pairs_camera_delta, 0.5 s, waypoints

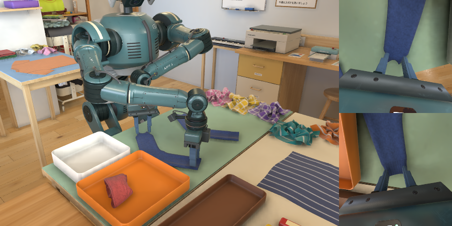R 83 151 947, 1 90 43, 31 -41 86, 37. L -104 65 1128, 0 90 43, -97 10 -20, 36. Base. Camera 565, -1 -91 -42

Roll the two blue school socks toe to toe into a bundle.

R: position x=+0 y=+8 z=+4 grip=-4 | L: position x=+0 y=+9 z=+3 grip=-4 | base forward=+0 left=+0 turn_left=+0.0
